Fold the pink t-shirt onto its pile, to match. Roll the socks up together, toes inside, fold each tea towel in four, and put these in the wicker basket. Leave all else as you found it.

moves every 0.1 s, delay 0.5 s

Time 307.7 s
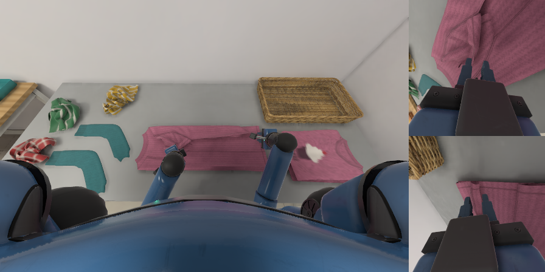C560 R573661343500582558499558418024e551653243 L464660320486582555545555430023e432651231 E500560

R500479500e500480501 L500479500e501480501
R500481500e500480500 L500480500e500480500
R500480500e500480500 L500480499e500480500
R500481500e500480499 L500481499e500480500
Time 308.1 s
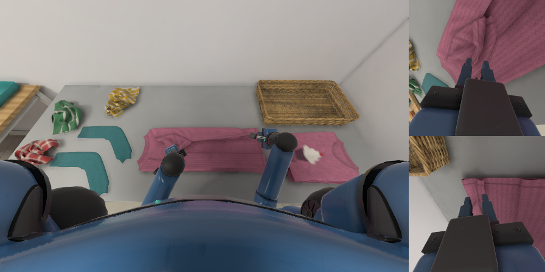C560 R573661343500582558499558418024e551652244 L464659320486582555545555430023e433650231 E500560

R500480500e500480500 L500480500e500480500
R500479500e500480500 L500479500e501480501
R500480500e500480500 L500480500e500480500
R500480500e500480500 L500480500e500480500
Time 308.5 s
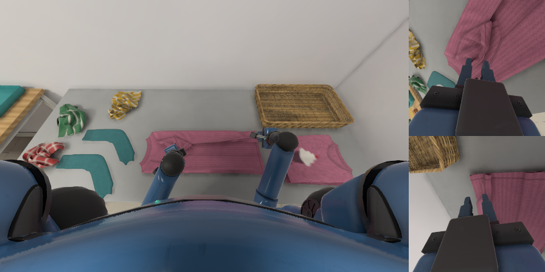C560 R573660343501582558499558418024e551653244 L464658320486582556545555430023e433651232 E500560

R500481500e500480499 L500481500e500480500
R500481500e500480499 L500481500e500480500
R500481499e500480499 L500481500e500480500
R500480500e500480500 L500480500e500480500
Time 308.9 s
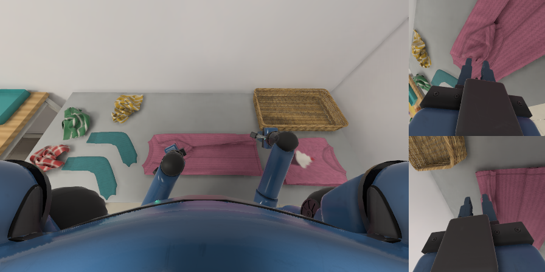C560 R574659343501582558499558418024e551653245 L464658320486582556545555430023e433651232 E500560

R500479500e500480500 L500479500e500480500
R500479500e500480500 L500479500e500480500
R500480500e500480500 L500480500e500480500
R500482500e500480499 L499482500e499480499
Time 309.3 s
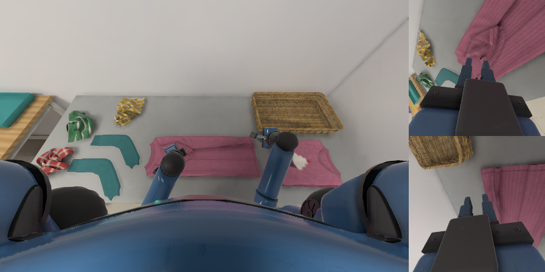C560 R574660343501582558499558418024e551652244 L464658320486582555545555430023e433650232 E500560

R500485500e499480497 L499485500e498479497
R500490500e499484496 L500490499e498483497
R500495500 Le499492499
L500499500
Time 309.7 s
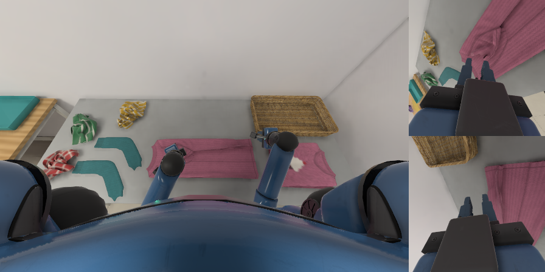C560 R574660343501582558499558418024e551653244 L464658320486582556545555430023e433651232 E500560

hold
R500499500
hold
L500500500500500500506
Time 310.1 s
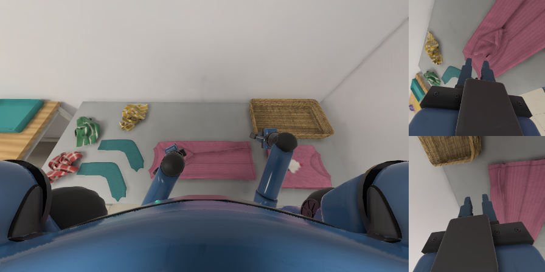C560 R574662343500582558499558418024e551653243 L464660320486582555545555430023e432651231 E500560

L498502501499501500500
L496505503497502500500
L493509506494504500500
L491513508493506500500
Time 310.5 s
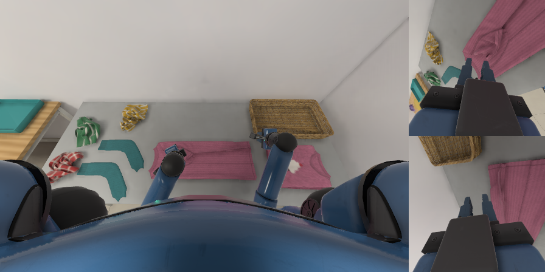C560 R574661343501582558499558418024e551653243 L464660320486582556545555430023e432651230 E500560

L488518511491508500500
L486521512489509500500
L485521512489509500500
L484521512489509501500
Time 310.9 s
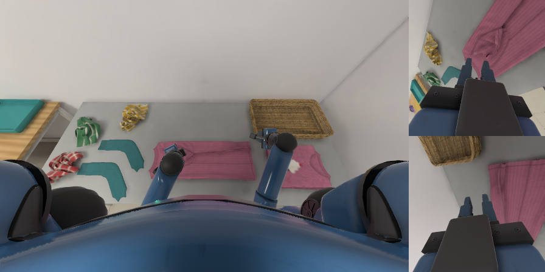C560 R574661343501582558499558418024e551653244 L462663322488585552542552426029e435651231 E500560

L484521513489509501500
L485521513488509500500
L485521512488510500500
L484520512489510500500
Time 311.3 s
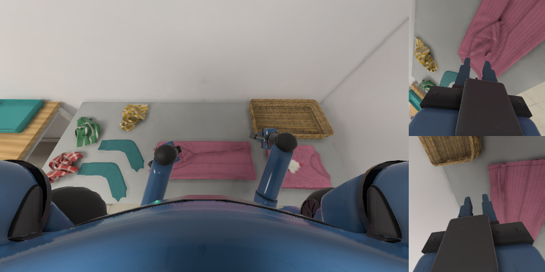C560 R573661343501582558499558418024e551653243 L456671327494592540532539414029e441652234 E500560

L484520512489509500500
L485520512489509501500
L486518511490508501500
L488515509492507500500
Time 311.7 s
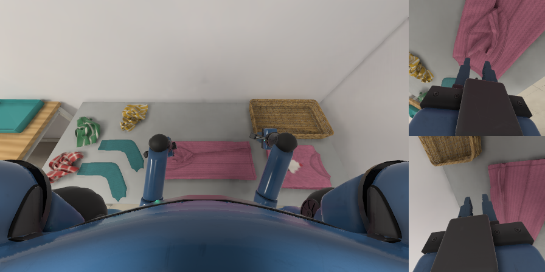C560 R574661343501582558499558418024e551653243 L450681333498597523518523404029e444653245 E500560

L491511507494505500500
L494507504496503501500
L497503501
L499500500
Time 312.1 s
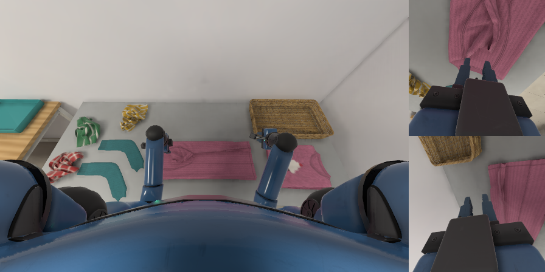C560 R574661343501582558499558418024e551653243 L443690338500600507505507400029e444653257 E500560

L500499500500500500500
hold
L500500500500500500512
L501502498
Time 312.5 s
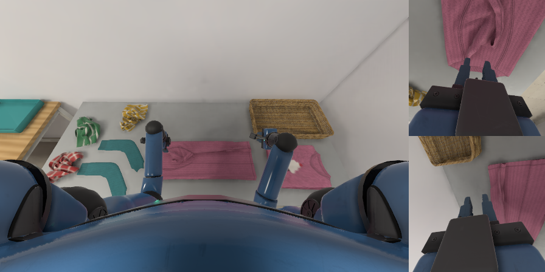C560 R574661343501582558499558418024e551653243 L440694340500600500499500400029e444652262 E500560

L504504495
L507506491
L509510487
L511515484
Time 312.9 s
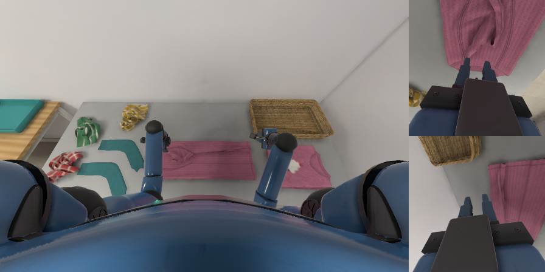C560 R574661343501582558499558418024e551653243 L440694340500600500499500400029e444652262 E500560

L511518484
L511522485500501499500
L509525487
L506526492
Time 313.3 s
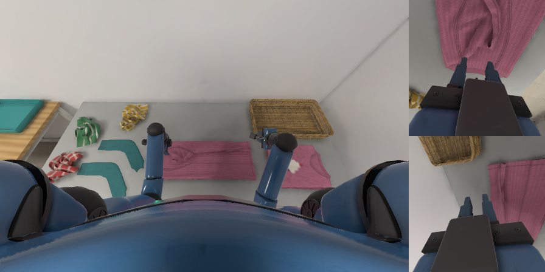C560 R574661343501582558499558418024e551653243 L443697336499600500499500400041e444653258 E500560

L504527495
L503525497
L502522498
L501516499
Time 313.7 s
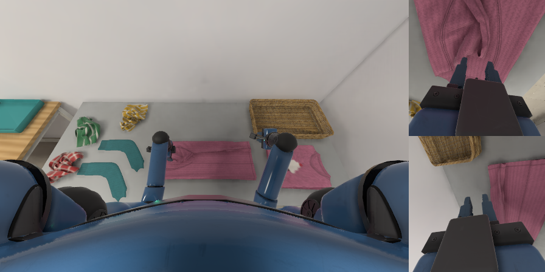C560 R574661343501582558499558418024e551653244 L447706330500600500498500400041e445653250 E500560

L500510500
L500505500
L500501500
hold
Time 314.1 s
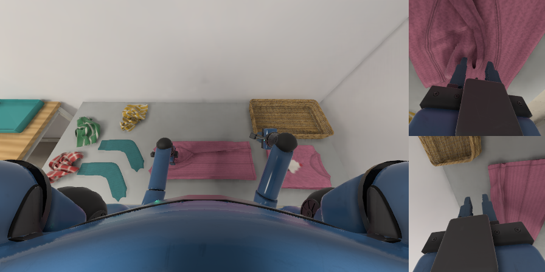C560 R574661343501582558499558418024e551653243 L449717328500600500498500400041e445653249 E500560

hold
L500500500500500500495
hold
hold
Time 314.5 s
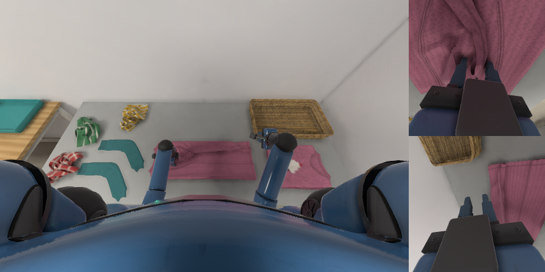C560 R574661343501582558499558418024e551653243 L449720328500600500498500400041e444653249 E500560

L500500500500500500495
hold
L500500499499500500495
hold
L500500500500500500495
hold
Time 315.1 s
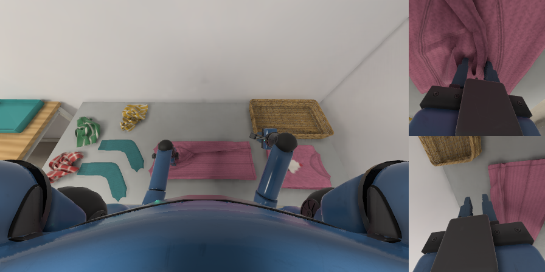C560 R574661343501582558499558418024e551653243 L449720328500600500498500400033e445653249 E500560

L500500500500500500495
hold
L500499500500500500495
hold
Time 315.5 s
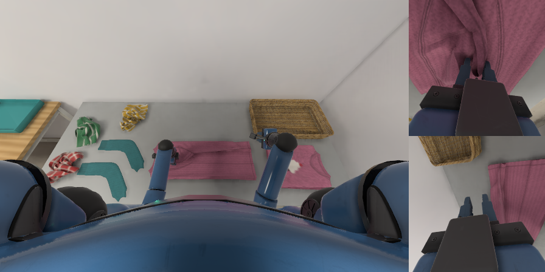C560 R574661343501582558499558418024e551653243 L449720328500600500498500400023e445653249 E500560

L500500499500500500496
hold
L500500500500500500497
hold
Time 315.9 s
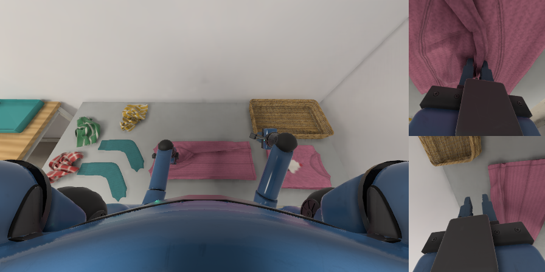C560 R574661343501582558499558418024e551653243 L449720328500600500498500400014e445653249 E500560

L500500500500500500497
hold
hold
hold
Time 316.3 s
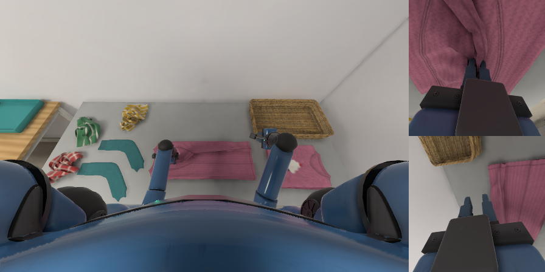C560 R574661343501582558499558418024e551653243 L449720328500600500498500400007e445653249 E500560

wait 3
L500499500
L500495498
L501491496
L501490495500499500500
L501490495
L500494497
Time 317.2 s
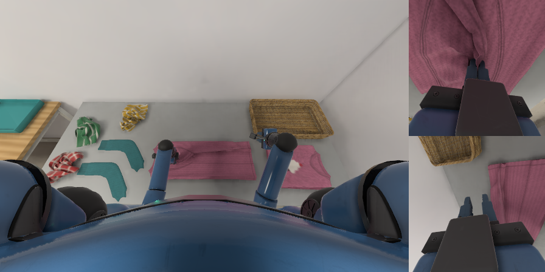C560 R574661343501582558499558418024e551653243 L449720328500600500498500400006e445653249 E500560

L500498499
hold
hold
hold
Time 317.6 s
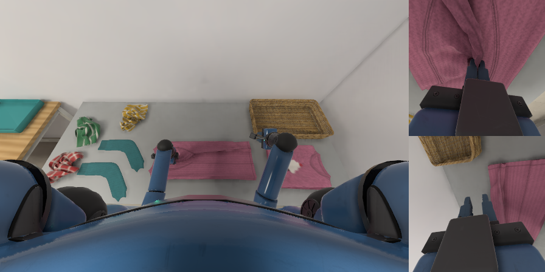C560 R574661343501582558499558418024e551653243 L449716326500600500499500400006e444653247 E500560

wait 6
L500500500502500500500
L501500499505499500500
L501501498508499500500
L501502497510498500500
L501503496513498499500
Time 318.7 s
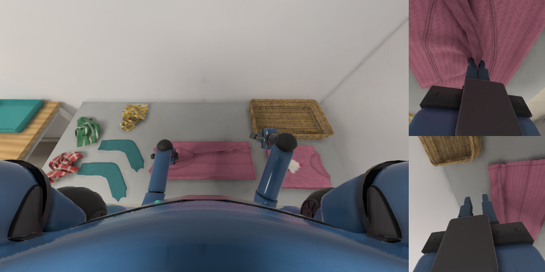C560 R574661343501582558499558418024e551653243 L449716326500600500499500400006e444653246 E500560

L501504496515498499500
L501503495516497499500
L502502496516497499500
L502502496515498500500
